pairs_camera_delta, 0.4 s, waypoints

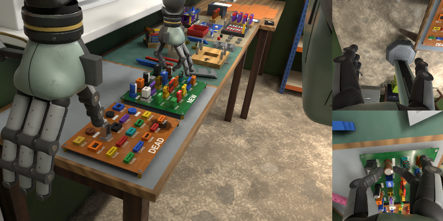R 11 -160 1113, -6 87 48, 92 23 -31, 20, tips 0 -18 143, 23 78 145, 0 20 146, -23 78 145. L -130 45 407, -8 86 51, 35 -45 82, 126, tips 0 76 145, 23 -74 147, 0 -74 147, -23 -74 147. Base. Camera 471, 8 -86 -51

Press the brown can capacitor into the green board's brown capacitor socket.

R: position x=-7 y=-8 z=-29 grip=+2 thumb thumb_x=+0 thumb_y=-2 thumb_z=+0 index index_x=+0 index_y=+0 index_z=+0 middle middle_x=+0 middle_y=+1 middle_z=-1 ring ring_x=+0 ring_y=+0 ring_z=+0 | L: rotation rx=+0.0 ry=+0.0 rz=+0.0 | base forward=+0 left=+0 turn_left=+0.0
